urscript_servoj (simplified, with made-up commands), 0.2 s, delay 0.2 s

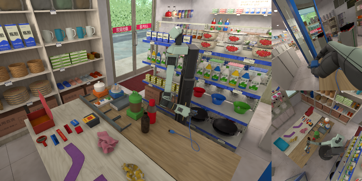R joints -80 35 85 73 -94 3, -72 590 262, -80 -35 -49, -48 86 17, 16, tips 18 30 149, 22 76 150, 8 54 75, -13 51 67. Torso joints 576. Base. Camera 293 1626 1043, 10 -86 -49, -99 -11 -1
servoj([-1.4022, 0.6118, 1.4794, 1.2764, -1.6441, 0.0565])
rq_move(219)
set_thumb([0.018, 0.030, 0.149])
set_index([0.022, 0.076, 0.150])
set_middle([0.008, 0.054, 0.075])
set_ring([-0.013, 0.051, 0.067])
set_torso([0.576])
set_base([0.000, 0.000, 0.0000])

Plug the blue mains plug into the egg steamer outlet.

servoj([-1.3697, 0.6612, 1.6935, 1.2757, -1.6501, 0.3876])
rq_move(254)
set_thumb([0.022, 0.060, 0.140])
set_index([0.026, 0.049, 0.140])
